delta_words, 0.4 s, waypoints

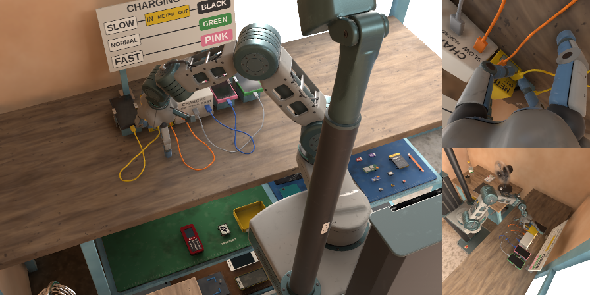R -186 1069 1078, -15 91 39, -92 2 -40, 16, tips 0 -17 156, 102 0 153, 0 18 157, -102 0 153. Base. Camera 1123, 0 74 68, 100 0 0

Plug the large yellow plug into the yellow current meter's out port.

R down 2 near 4 tipaway 0 close 2t500499500i517500489m500499500r482500489
